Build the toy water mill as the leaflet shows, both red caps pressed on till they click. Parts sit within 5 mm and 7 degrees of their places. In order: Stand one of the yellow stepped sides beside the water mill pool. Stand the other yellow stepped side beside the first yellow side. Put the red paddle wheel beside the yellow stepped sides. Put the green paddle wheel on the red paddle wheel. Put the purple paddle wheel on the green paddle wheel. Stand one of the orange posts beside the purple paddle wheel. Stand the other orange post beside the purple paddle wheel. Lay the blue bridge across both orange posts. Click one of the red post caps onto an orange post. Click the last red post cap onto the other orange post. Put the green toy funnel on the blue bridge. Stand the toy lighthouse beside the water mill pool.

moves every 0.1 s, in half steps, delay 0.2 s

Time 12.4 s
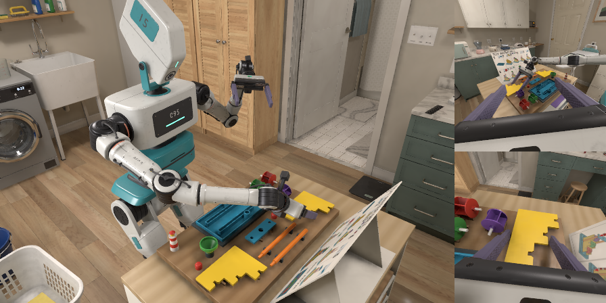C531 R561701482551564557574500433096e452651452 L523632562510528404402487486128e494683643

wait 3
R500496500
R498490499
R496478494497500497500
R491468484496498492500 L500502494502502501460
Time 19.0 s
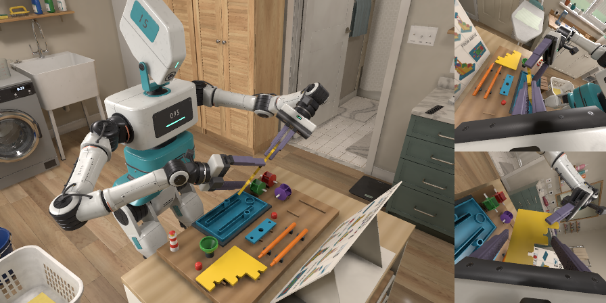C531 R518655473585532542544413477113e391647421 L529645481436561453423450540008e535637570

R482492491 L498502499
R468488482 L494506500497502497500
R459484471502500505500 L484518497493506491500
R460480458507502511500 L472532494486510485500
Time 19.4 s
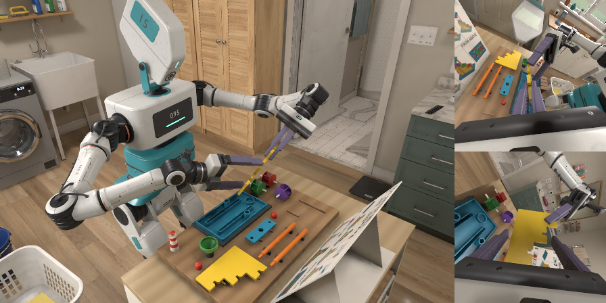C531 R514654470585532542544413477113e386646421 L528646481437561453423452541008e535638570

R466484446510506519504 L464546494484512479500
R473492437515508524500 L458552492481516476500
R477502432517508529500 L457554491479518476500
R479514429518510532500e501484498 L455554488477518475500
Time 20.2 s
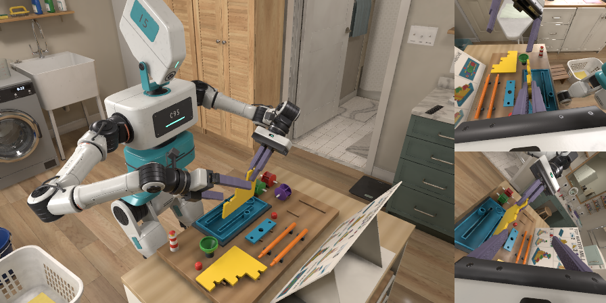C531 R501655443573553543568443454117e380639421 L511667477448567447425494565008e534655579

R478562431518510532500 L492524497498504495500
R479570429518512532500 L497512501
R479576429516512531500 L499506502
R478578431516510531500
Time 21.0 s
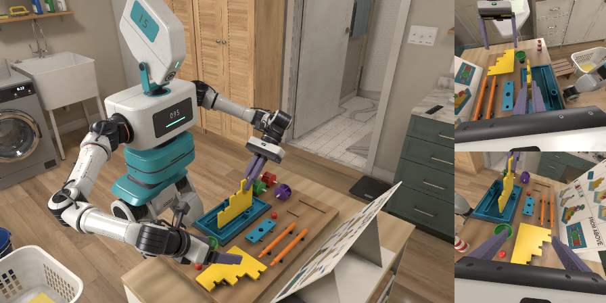C531 R492685413551569551575494434117e395643421 L509673477450568446427499568008e533659580

R496514488
R498504495
hold
hold
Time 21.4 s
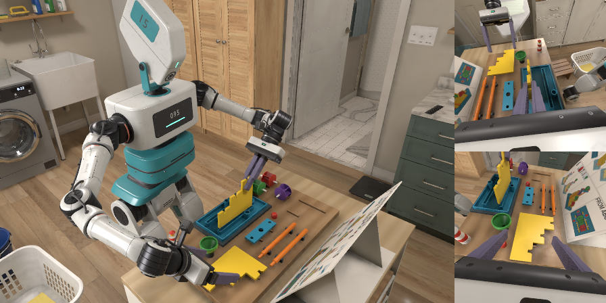C531 R490690410548570552574500433117e399644421 L509672477450568446427499568008e533659580

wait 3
L500502500498500499500
L500504500
L502506501
L504508501
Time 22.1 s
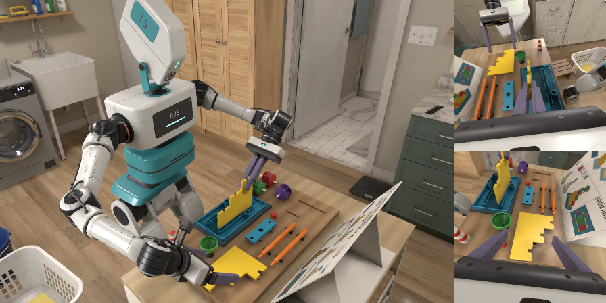C531 R490690410548571552574500432117e399644421 L509673477450568446427500568008e533659581

L503510503
L501510503
L500508500
L499508497503500499500
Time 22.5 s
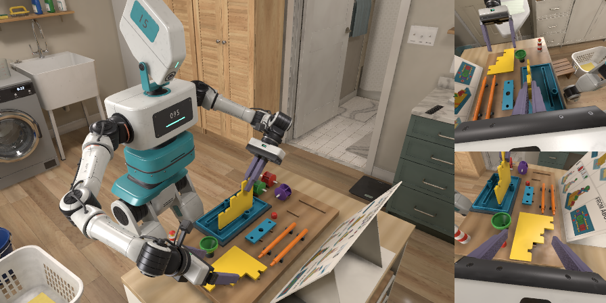C531 R490690410548571552574500432117e399644421 L510675477450568446427500568008e533660582

L499506497503500497500
L497504497504500495500
hold
L498502499
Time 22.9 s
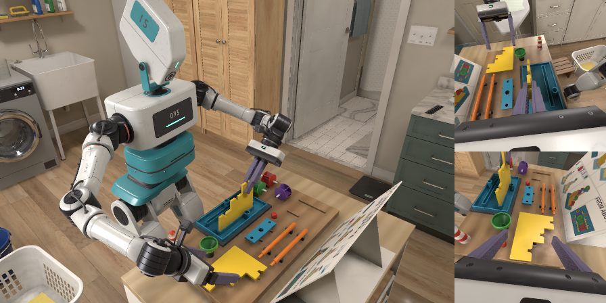C531 R490690410548571552574500432117e399644421 L509676477451569447427500568008e533660580

hold
hold
hold
R502506501
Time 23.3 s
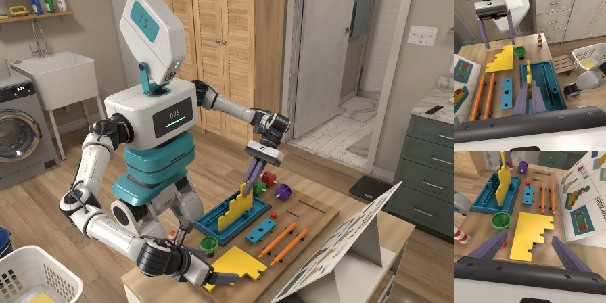C531 R490690410548571552574500432117e399644421 L509677476452570448427500568008e533660580

R505512504
R507522509
R511532512
R511538512
R509536510
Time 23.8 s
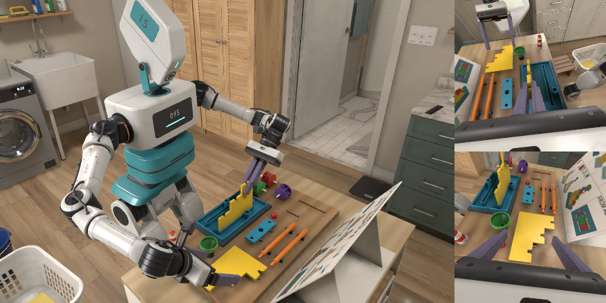C531 R492693411548571552574500432117e400646421 L509677477452570448427500568008e533660580

R508528507
R506518506
R503510503
R500504500501500503500
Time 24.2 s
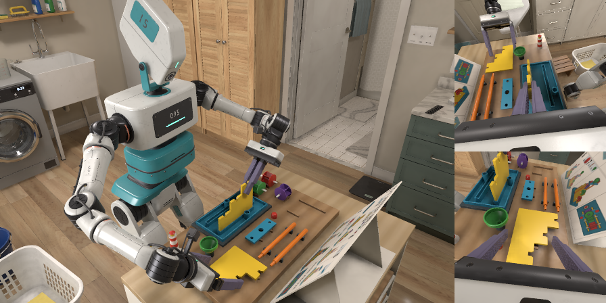C531 R494700413548571552574500433117e401648422 L509677476452570448427500568008e533660580

hold
R500500500500500500500
hold
R500500500500500500468 L500500500500500500516
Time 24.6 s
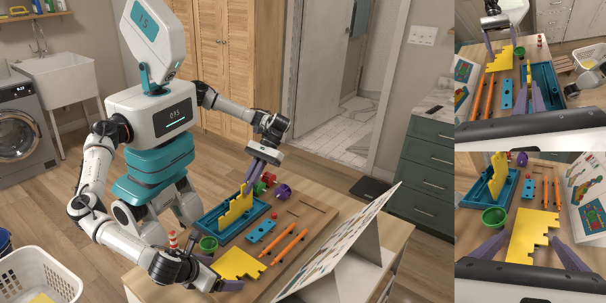C531 R494701413547571553574501433117e402649422 L509677476452570448427500568008e533660580

hold
hold
hold
hold
hold
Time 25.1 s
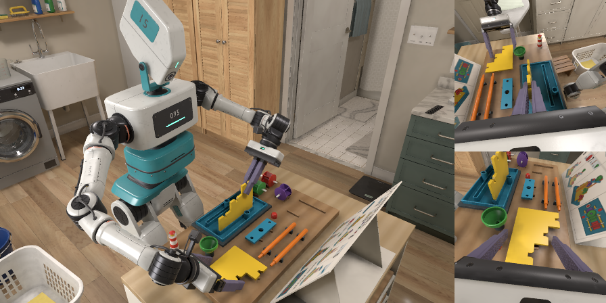C531 R494701413547571553574501433098e402649422 L509677476452570448427500568024e533660580

hold
hold
hold
hold
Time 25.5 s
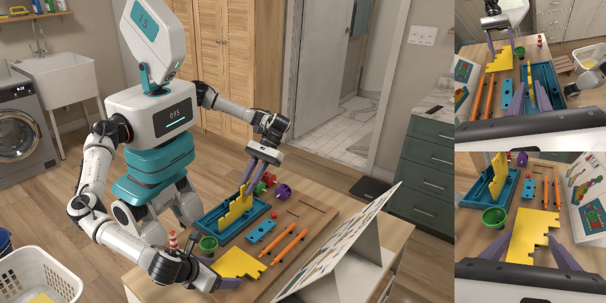C531 R494701413547571553574501433095e402649422 L509677476452570448427500568024e533660580

hold
hold
hold
hold
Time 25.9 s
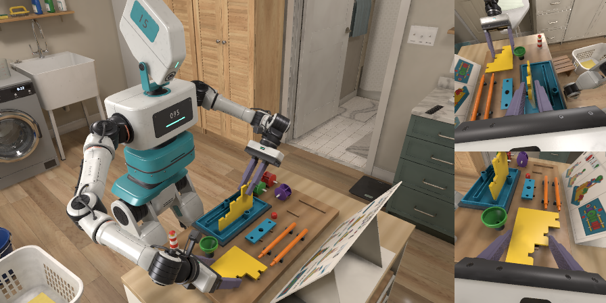C531 R494701413547571553574501433095e402649422 L509677476452570448427500568024e533660580

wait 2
R500496500
R500488500
R501476498497500497500
R503466499494498492500
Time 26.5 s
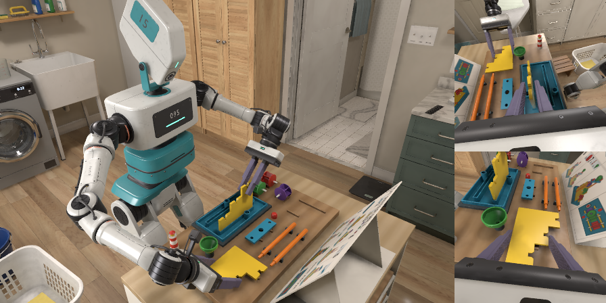C531 R494700413547571553574501433095e401648422 L509677476452570448427500568024e533660580

R505456498490496486500 L500498500
R509448499487494478500 L500494500500500500512
R511444504484492473500 L503476503
R511444510481492470500 L506454506501498503500
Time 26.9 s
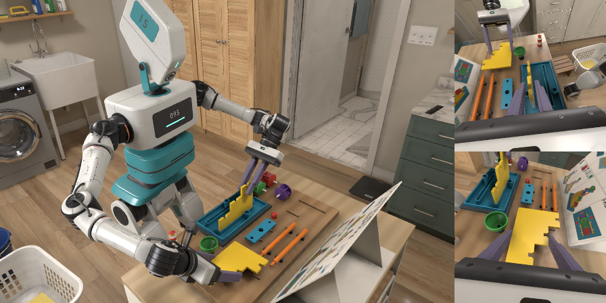C531 R495692413552570549575491434095e396646421 L509677476452570448427500568024e533659580

R510440519479492469500 L515436505504496506500
R510438527479492469500e451486500 L521424501509492512500
R510440538481490470500 L523422495514488520500
R511440546481490470500 L526428488518486526500
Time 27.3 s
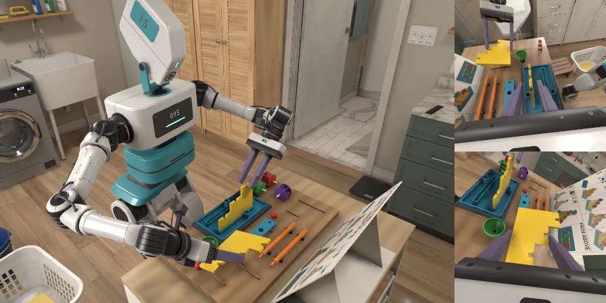C531 R497679416564564542573464442095e386644421 L512665477451570448425496566036e535652578

R510442556481492470500 L527430484518484526500
R507446564480492467500 L528430482518484526500
R508450573480490467500 L528430482520484528500
R508456579481490470500 L526432482518484526500
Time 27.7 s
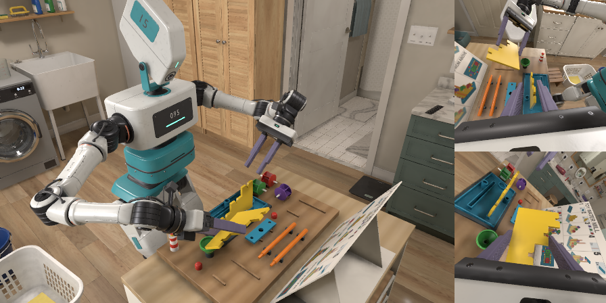C531 R500667427576554537565440455095e376642422 L517649475443567451421474556036e534640568

R508462586480490472500 L522444485514486520500
R505470589482492472500 L517460489512488515500
R504478573487494478500 L511478493506492508500
R501486551490494486500
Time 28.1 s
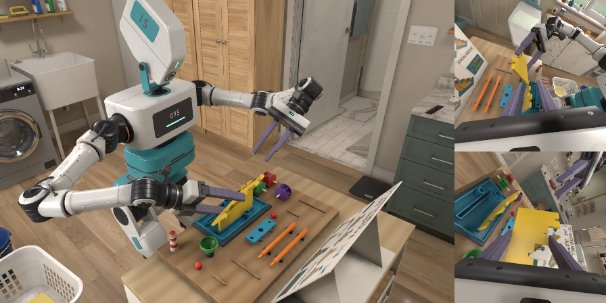C531 R501657445584542534552420470095e370641424 L522636471437562454423453543036e531627560

R501494526496496492500 L503498499500500500500
R501500509
hold
hold
